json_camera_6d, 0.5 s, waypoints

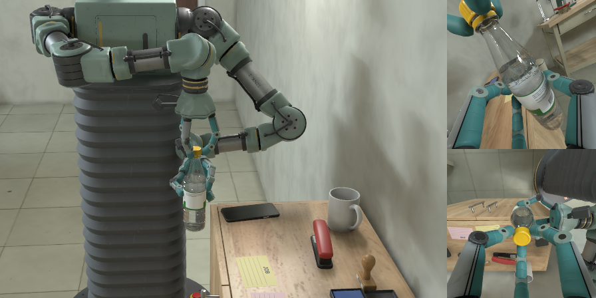R -68 1 1530, -1 93 38, 43 -33 84, 30, tips 0 -23 147, 21 12 147, -19 11 147. L -57 106 1578, 13 46 -88, -99 4 -13, 42, tips 0 47 147, 10 -17 141, -11 -17 141. Camera 815, 1 -93 -38
{"right": {"position": [-0.068, 0.001, 1.530], "rotation": [-0.900, -0.176, 0.398, 0.435, -0.333, 0.837], "gripper": 0.030, "thumb": [0.000, -0.023, 0.147], "index": [0.021, 0.012, 0.147], "middle": [-0.019, 0.011, 0.147]}, "left": {"position": [-0.057, 0.106, 1.578], "rotation": [0.025, -0.887, -0.460, -0.991, 0.037, -0.126], "gripper": 0.042, "thumb": [0.000, 0.047, 0.147], "index": [0.010, -0.017, 0.141], "middle": [-0.011, -0.017, 0.141]}}

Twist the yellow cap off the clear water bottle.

{"right": {"position": [-0.068, 0.001, 1.530], "rotation": [-0.901, -0.175, 0.396, 0.433, -0.334, 0.837], "gripper": 0.010, "thumb": [0.000, 0.007, 0.130], "index": [-0.014, -0.009, 0.121], "middle": [0.015, -0.008, 0.121]}, "left": {"position": [-0.057, 0.105, 1.578], "rotation": [0.027, -0.888, -0.459, -0.991, 0.036, -0.126], "gripper": 0.027, "thumb": [0.000, 0.020, 0.140], "index": [0.005, -0.002, 0.136], "middle": [-0.005, -0.003, 0.135]}}
